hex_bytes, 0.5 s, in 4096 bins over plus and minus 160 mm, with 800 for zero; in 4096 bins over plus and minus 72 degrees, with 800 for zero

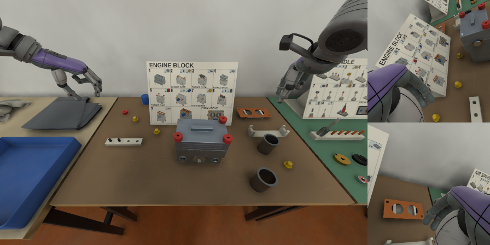R 323 221 349, 0 100 0, 54 0 84, 38, tips 15 20 124, 24 73 125, 6 73 125, -10 40 66. L -322 223 354, 0 100 -1, -86 0 -50, 38, tips 15 -21 124, 23 -73 126, 7 -74 125, -10 -40 66. Base. Head 0 45. Camera 1264, 0 71 71, 100 0 0

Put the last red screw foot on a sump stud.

8008008008008008009998008008008008008008008008008008008007587AC8B58027FF7538BA8008277FF8017D98008007DA800800800800803804800800800
